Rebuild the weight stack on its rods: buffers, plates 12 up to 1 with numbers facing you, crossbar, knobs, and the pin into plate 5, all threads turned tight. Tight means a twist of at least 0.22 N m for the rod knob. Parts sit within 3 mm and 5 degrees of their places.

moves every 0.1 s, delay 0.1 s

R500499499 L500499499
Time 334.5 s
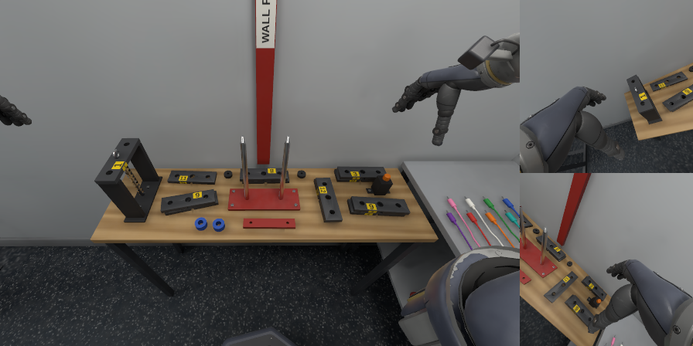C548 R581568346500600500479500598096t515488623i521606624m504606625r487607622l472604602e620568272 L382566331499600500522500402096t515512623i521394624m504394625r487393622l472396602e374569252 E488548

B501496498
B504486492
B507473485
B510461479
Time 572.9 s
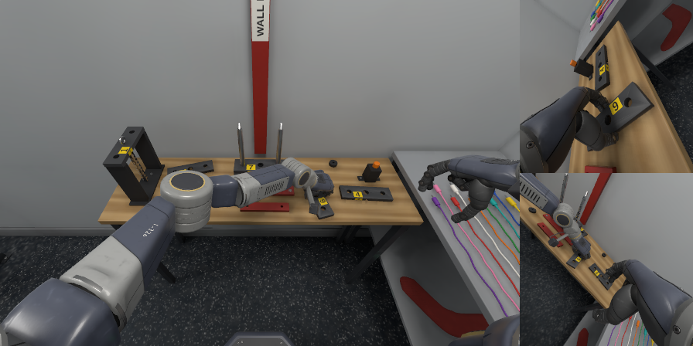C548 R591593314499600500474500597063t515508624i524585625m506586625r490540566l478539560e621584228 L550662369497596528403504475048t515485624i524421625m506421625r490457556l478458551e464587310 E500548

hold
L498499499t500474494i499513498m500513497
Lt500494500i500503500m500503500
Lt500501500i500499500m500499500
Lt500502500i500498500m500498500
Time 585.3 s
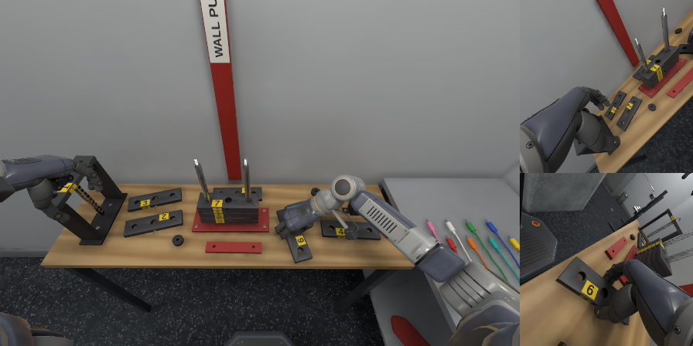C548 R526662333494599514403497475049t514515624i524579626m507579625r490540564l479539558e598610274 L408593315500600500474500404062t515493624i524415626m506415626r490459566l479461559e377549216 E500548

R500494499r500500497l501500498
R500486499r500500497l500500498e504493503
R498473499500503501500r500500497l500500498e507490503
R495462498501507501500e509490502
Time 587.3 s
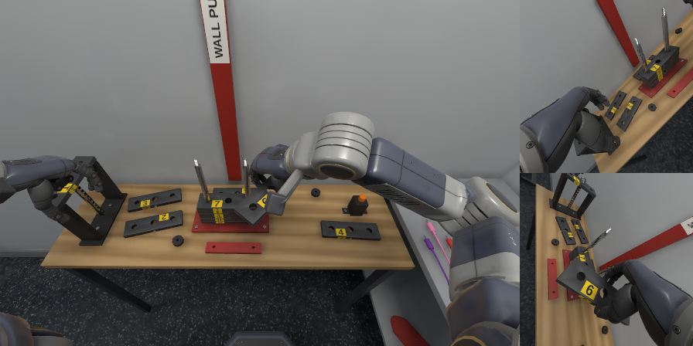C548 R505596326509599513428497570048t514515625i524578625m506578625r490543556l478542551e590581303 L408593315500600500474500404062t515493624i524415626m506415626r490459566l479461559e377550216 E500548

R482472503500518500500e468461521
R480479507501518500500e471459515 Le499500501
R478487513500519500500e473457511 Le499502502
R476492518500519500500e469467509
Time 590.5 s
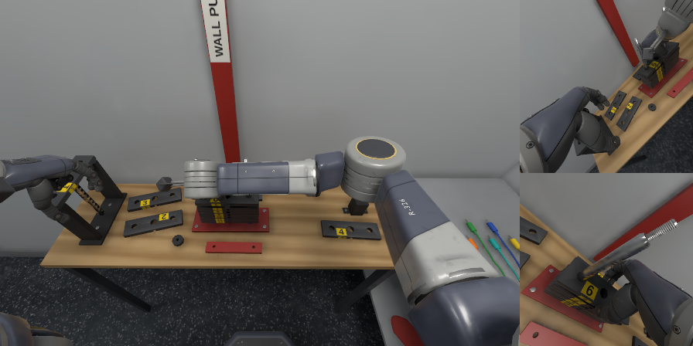C548 R476631345513599502501498600048t514514625i524578625m506578625r490543556l478542551e548572315 L408593315500600500474500404062t515493624i524415626m506415626r490459566l479461559e378550216 E500548

hold
hold
R501499499t503531493i499485498m500485496
Rt501511499i500495500m500495499
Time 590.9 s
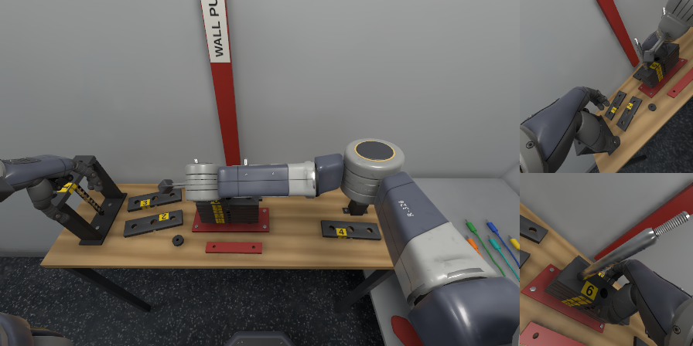C548 R476632346513599502502498600048t514514625i524578625m506578626r490543556l478542551e548573315 L408593315500600500474500404062t515493624i524415626m506415626r490459566l479461559e378550216 E500548

Rt500499500i500501500m500501500
Rt500498500i500502500m500502500
Rt500498500i500503500m500503500
R501499498t500497500i500504500m500504500
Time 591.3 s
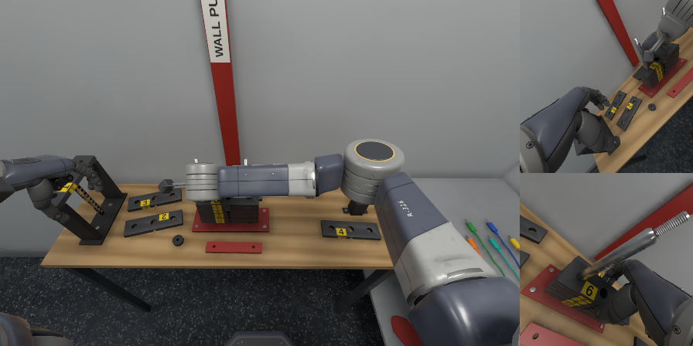C548 R476632346513599502502497600054t514511625i524580626m506580626r490543556l478542551e548573316 L408593315500600500474500404062t515493624i524415626m506415626r490459566l479461559e377550216 E500548

Rt501489499i500510500m500510500r500498503l501498502
Rt501493500i500507500m500506500r500497504l500499503
Rt501497500i500503500r500500505l501498505
Rr500499504l500499503
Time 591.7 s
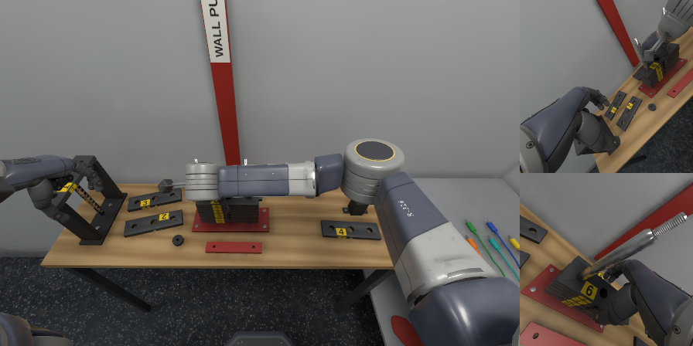C548 R476632346513599502502498600070t515503624i524589626m506588626r490541559l478541553e548573316 L408593315500600500474500404062t515493624i524415626m506415626r490459566l479461559e377550216 E500548

R501498499t500502500r500500502
R499490499r500500502l500500502
R498479500500499500500r500500502
R499466504501494501500r500500502e506483502
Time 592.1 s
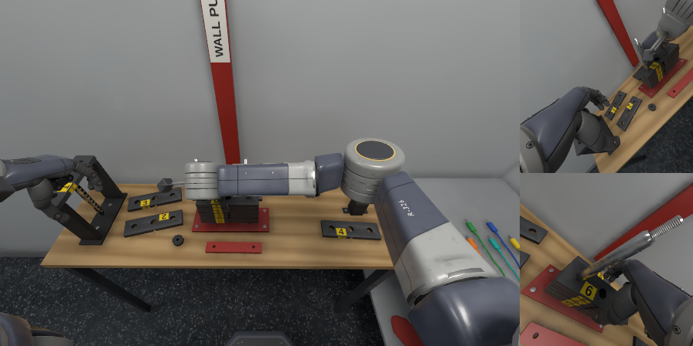C548 R476630346513599502502498600068t515505624i524588626m506588626r490541562l478540556e548572316 L408593315500600500474500404062t515493624i524415626m506415626r490459566l479461559e377550216 E500548

R502456509502489502500r500500502l501500502e516475503
R506452511503486503500r500500502
R508451513504484503500
R508450515504483503500e526479498
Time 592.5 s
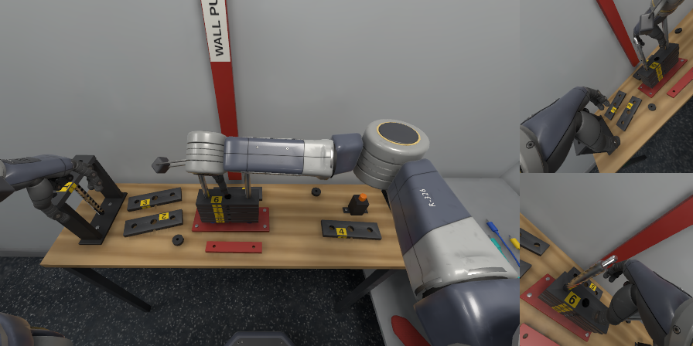C548 R476612350510599507487495599068t515505624i524588626m506588626r490541565l479539559e555562317 L408593315500600500474500404062t515493624i524415626m506415626r490459566l479461559e378550216 E500548

R508452515503483503500e524482497
R507459514504483503500e523488496
R507470513504483503500e524494495
R507487512503483503500
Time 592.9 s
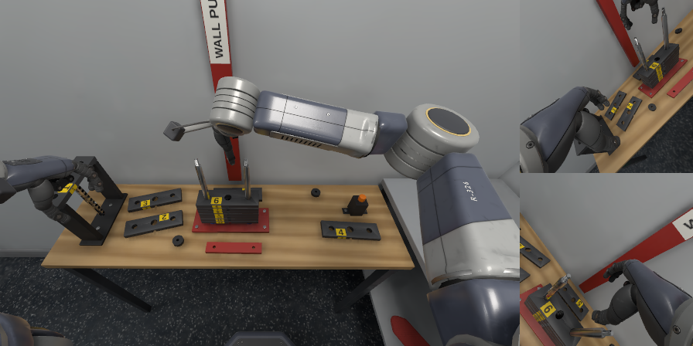C548 R479592357503599514462488592068t515505624i524588626m506588626r490541566l479539559e566556315 L408594315500600500474500404062t515493624i524415626m506415626r490459566l479461559e377550216 E500548

R507505511502484504500
R507525510502484504500
R506539510502483505500
R506547510501483505500e519536490
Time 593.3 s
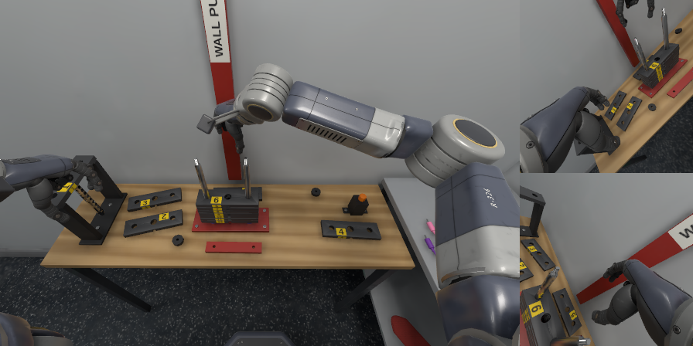C548 R481593362494598517441482579068t515505624i524588626m506588626r490541566l479539559e576562313 L408593315500600500474500404062t515493624i524415626m506415626r490459566l479461559e377550216 E500548

R507550510501483505500
R507550509502483505500
R506550509502483505500
R506549510502483504500
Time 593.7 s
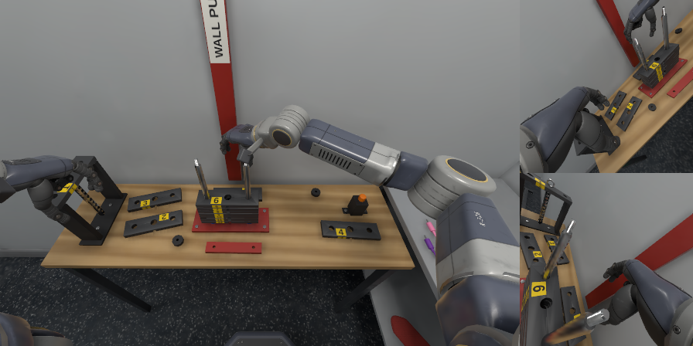C548 R483616367482597515424476560068t515505624i524588626m506588626r490541566l479539559e582579308 L408593315500600500474500404062t515493624i524415626m506415626r490459566l479461559e377550216 E500548

R506549511502482504500
R506548511502482504500
R505545509502484504500
R504535506502487504500e478518497
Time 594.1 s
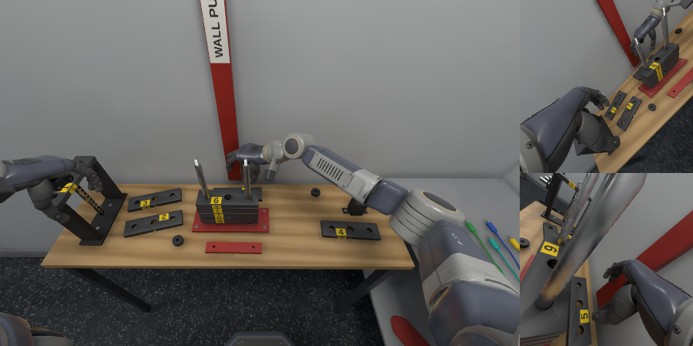C548 R485638372472595511413470538068t515505624i524588626m506588626r490541566l479539559e577596303 L408593315500600500474500404062t515493624i524415626m506415626r490459566l479461559e377550216 E500548

R503523503502491503500e483508501
R502510502
hold
R501499499
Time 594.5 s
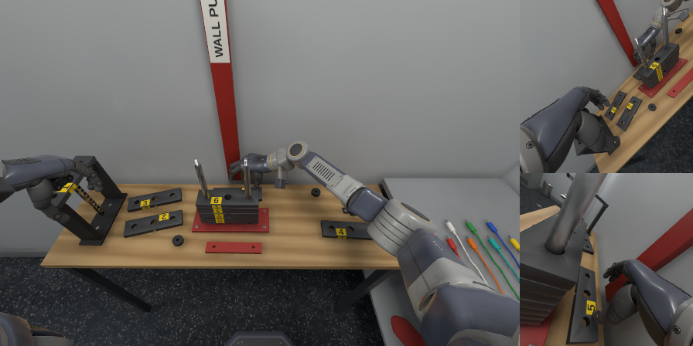C548 R486649374466594509410465526068t515505624i524588626m506588626r490541566l479539559e569601302 L408593315500600500474500404062t515493624i524415626m506415626r490459566l479461559e377550216 E500548

hold
hold
R501506499
R500512499
R500514499
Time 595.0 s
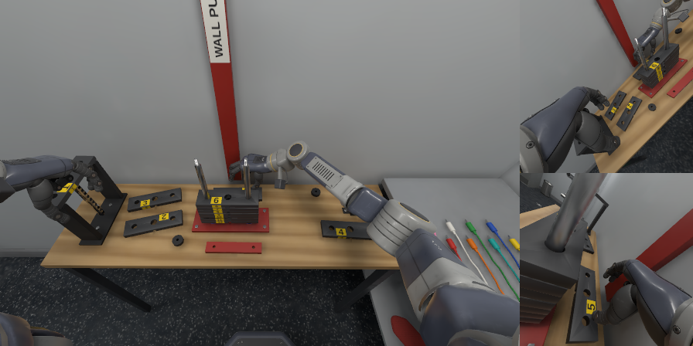C548 R486651374467594509410466526068t515505624i524588626m506588626r490541566l479539559e568602302 L408593315500600500474500404062t515493624i524415626m506415626r490459566l479461559e377550216 E500548

R500513499
R501513499
R502510499
R508505499
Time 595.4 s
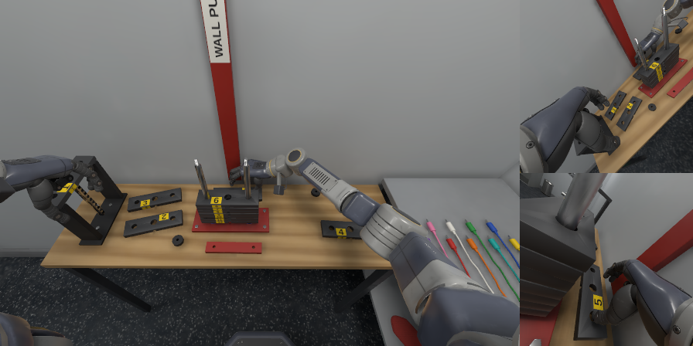C548 R485657374467594509410465526068t515506624i524588626m506588626r490541566l479539559e566604301 L408593315500600500474500404062t515493624i524415626m506415626r490459566l479461559e377550216 E500548

R514502499
R519501499t499496500
R522500499t498491500
R524501499t498487499
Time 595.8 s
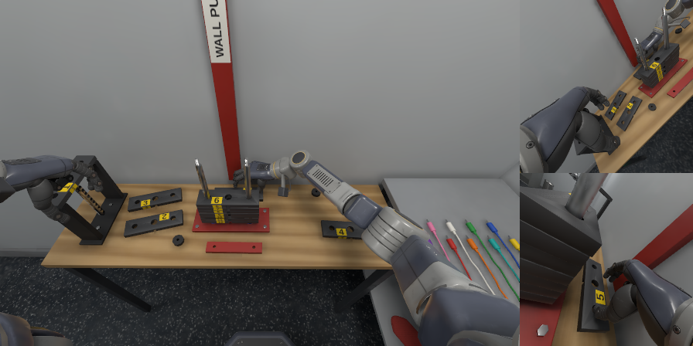C548 R491658374466594509410465526058t517515625i524588626m506588626r490541566l479539559e570605300 L408593315500600500474500404062t515493624i524415626m506415626r490459566l479461559e378550216 E500548

R523501499t497486499e512498498
R522501499t497484499e511498498
R522501500t497483499
R522501499t497483498
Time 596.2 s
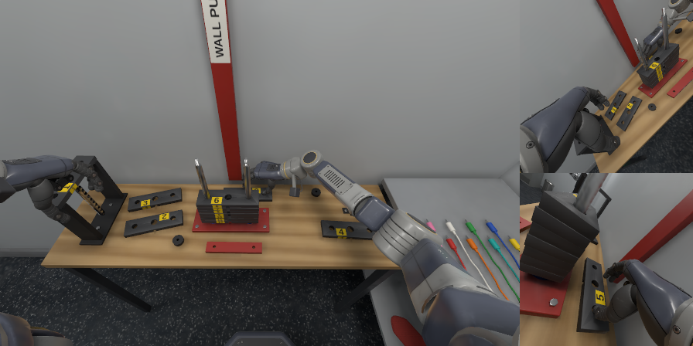C548 R498658374466594509410465526061t516512625i524588626m506588626r490541566l479539559e573605299 L408593315500600500474500404062t515493624i524415626m506415626r490459566l479461559e378550216 E500548

R523502499t497483498
R524502499t497484498
R524503499t497484498
R523503499
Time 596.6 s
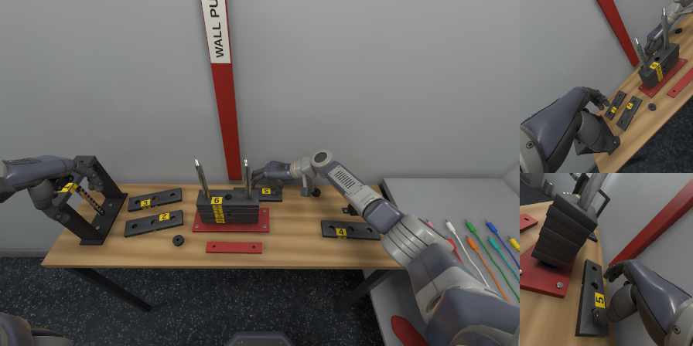C548 R507657374466594509410465526066t516507625i524588626m506588626r490541566l479539559e578606296 L408593315500600500474500404062t515493624i524415626m506415626r490459566l479461559e378550216 E500548

R523503499t497485497
R524503499
R523503499
R521503499t497489498e508498498
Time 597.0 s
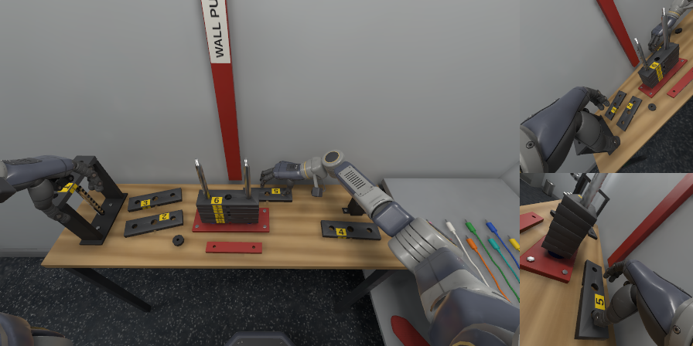C548 R514657374466594509410465525069t515504624i524588626m506588626r490541566l479539559e581606295 L408593315500600500474500404062t515493624i524415626m506415626r490459566l479461559e378550216 E500548

R519503499t498491498
R511500499t498492498
R501496499t499492498
R499489500
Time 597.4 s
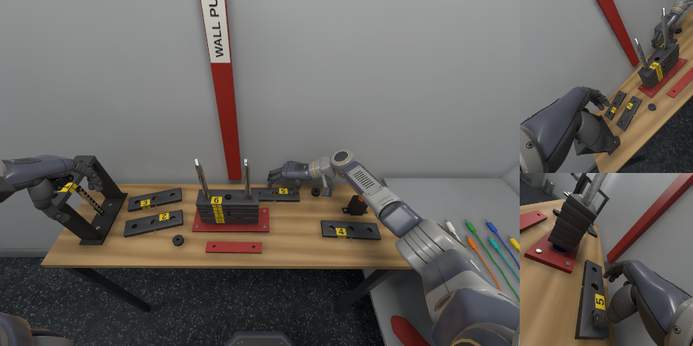C548 R519657374467594509410466526069t514504623i524588626m506588626r490541566l479539559e583605294 L408593315500600500474500404062t515493624i524415626m506415626r490459566l479461559e377550216 E500548

R500484500t499495499
R500489498t501505502
R500496498t502508502
Rt502507502
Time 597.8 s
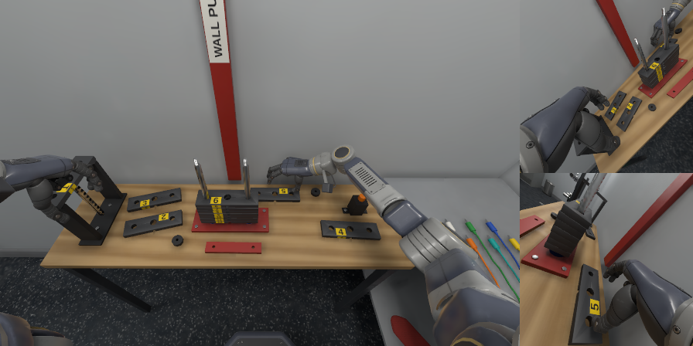C548 R518653374467594509410466526073t514500623i524588626m506588626r490541566l479539559e584604294 L408593315500600500474500404062t515493624i524415626m506415626r490459566l479461559e377550216 E500548

hold
hold
R500500499499505500500
R499500498497511499500
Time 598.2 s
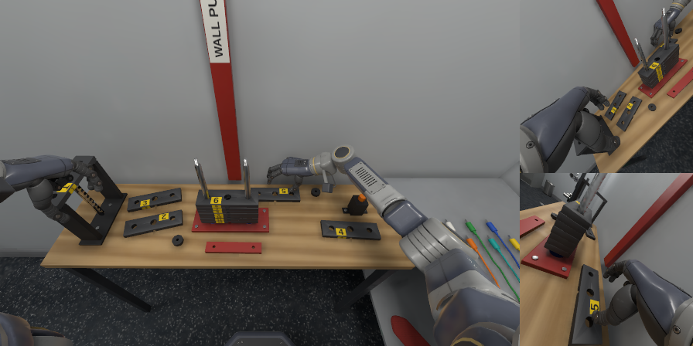C548 R518652374467594509410466527069t515505624i524588626m506588626r490541566l479539559e585605293 L408593315500600500474500404062t515493624i524415626m506415626r490459566l479461559e377550216 E500548

R496500496496514499500
R493500495495517499500e511502490
R495500496493522499500e514497491
R499499498492526498500e514495494
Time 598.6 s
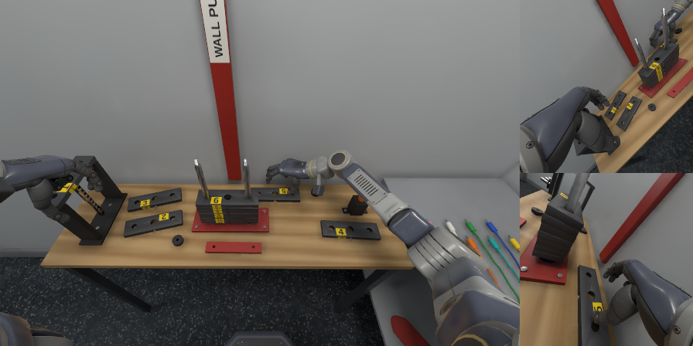C548 R516653373470595509417469546068t515505624i524588626m506588626r490541566l479539559e588606289 L408593315500600500474500404062t515493624i524415626m506415626r490459566l479461559e377550216 E500548

R500499498492528498500e507501493
R499499499492528499500e496511492
R499499499492529499500
R499499500491531498500
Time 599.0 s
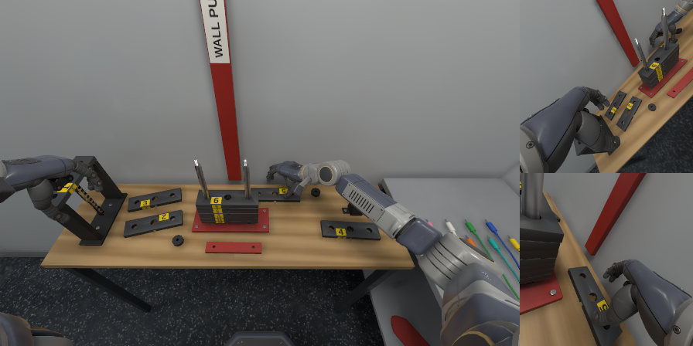C548 R516653372477597508446480582068t515505624i524588626m506588626r490541566l479539559e590608285 L408593315500600500474500404062t515493624i524415626m506415626r490459566l479461559e377550216 E500548

R500499500491532498500
R498500499493528499500
R494500497494522499500
R495500497495517498500
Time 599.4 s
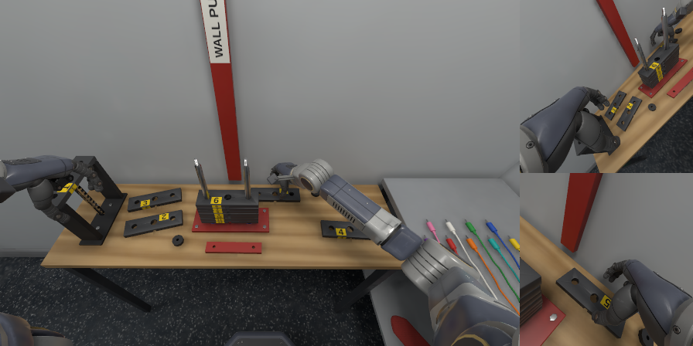C548 R515653372482598505486492599068t515505624i524588626m506588626r490541566l479539559e582612287 L408593315500600500474500404062t515493624i524415626m506415626r490459566l479461559e377550216 E500548

R498500498496513499500
R500500499498507500500
hold
hold
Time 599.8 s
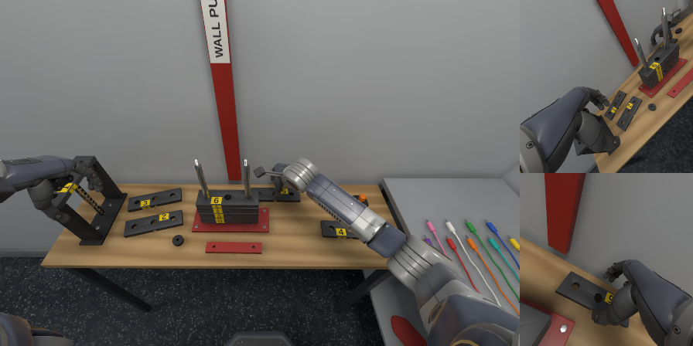C548 R514653371484599503502497600068t515505624i524588626m506588626r490541566l479539559e579613289 L408593315500600500474500404062t515493624i524415626m506415626r490459566l479461559e377550216 E500548

hold
hold
R501506498
R501512498
R501515499
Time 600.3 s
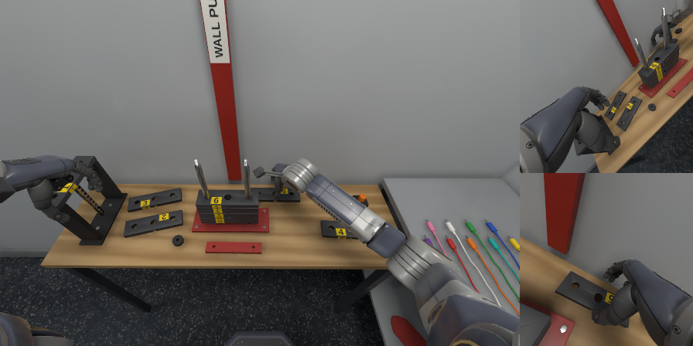C548 R514655371484599503501497600068t515505624i524588626m506588626r490541566l479539559e579614288 L408593315500600500474500404062t515493624i524415626m506415626r490459566l479461559e377550216 E500548

R501514499
R501513499
R501511499
R501506498
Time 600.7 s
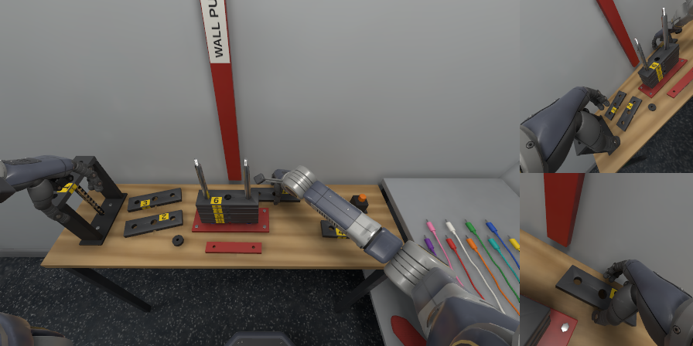C548 R514661371484599503501497600068t515505624i524588626m506588626r490541566l479539559e578615286 L408593315500600500474500404062t515493624i524415626m506415626r490459566l479461559e377550216 E500548

hold
hold
Rm500500499
Rt500505500i500497499m500496499
Rt500513501i500490500m500488500
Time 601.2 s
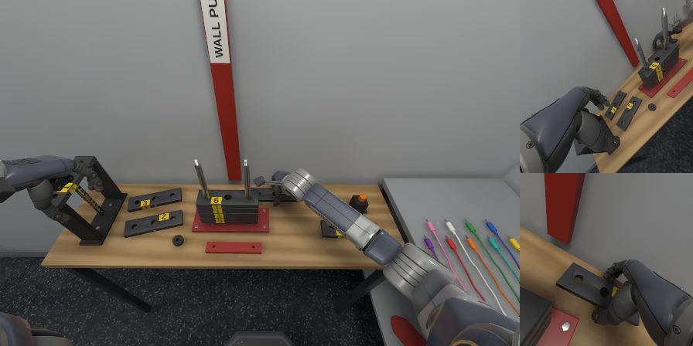C548 R514662371484599503501497600068t515505624i524588626m506588625r490541566l479539559e578616286 L408593315500600500474500404062t515493624i524415626m506415626r490459566l479461559e377550216 E500548

Rt500513500i500488500m500488500
Rt500511500i500488500m500488500
Rt499500500i499500500m500499500
R500501499t500513498i499495499m500495498r500500499l500500499
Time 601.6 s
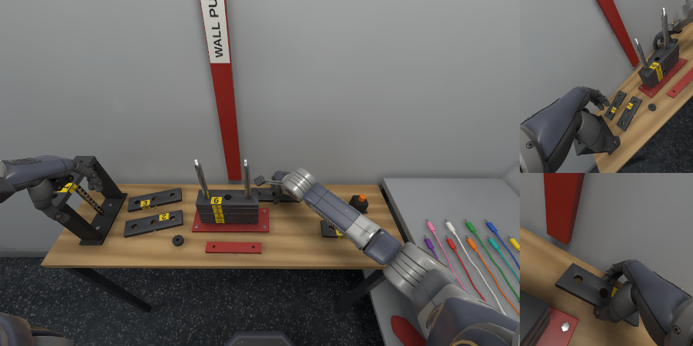C548 R514662371484599503501497600052t515512625i524580626m506579626r490541566l479539559e578616286 L408593315500600500474500404062t515493624i524415626m506415626r490459566l479461559e377550216 E500548

Rt502529494i499488498m500489497r500500497l500500497
Rt503539489i499482497m499482495
R501499500r500500497l501501498
R501494500t503539488i498479495m499479494r500500497l501501498
R501487500l501501498
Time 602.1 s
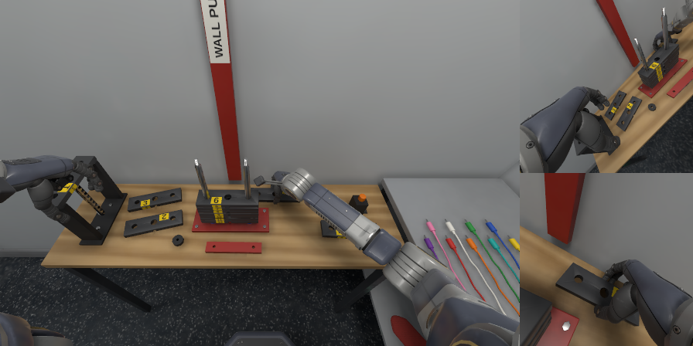C548 R514662371484599503501497600049t515515624i524579625m506579625r490541562l479540556e578616286 L408593315500600500474500404062t515493624i524415626m506415626r490459566l479461559e377550216 E500548

R501476500501498500500i498479496r500500497l500500498e506491507
R500464500501494500500e510486510
R500455499501489500500t504540488m500480494r500501497l500500498e512482512
R501446499500484500500e514478514
